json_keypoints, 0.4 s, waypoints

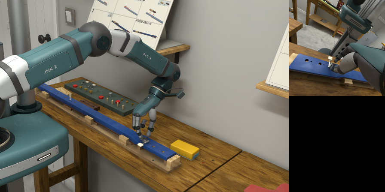R 119 510 951, 17 -8 -98, -30 -95 2, 6, tips 15 32 125, 15 62 126, 7 43 74. Base. Camera 846 -255 1547, -64 66 -39, 70 71 5
{"arm": {"points": [98.6, 519.5, 1068.4, 123.4, 522.7, 950.3, 115.5, 497.9, 950.8], "thumb": [15.3, 31.6, 124.6], "index": [15.5, 61.8, 126.0], "middle": [6.6, 43.5, 73.9]}, "base": [0.0, 0.0, 0.000]}

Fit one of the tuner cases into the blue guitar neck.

{"arm": {"points": [98.9, 519.3, 1068.3, 122.6, 519.6, 950.2, 116.5, 500.6, 950.6], "thumb": [15.3, 38.9, 124.7], "index": [16.9, 51.3, 125.7], "middle": [6.6, 43.5, 74.3]}, "base": [0.2, 0.0, 0.000]}
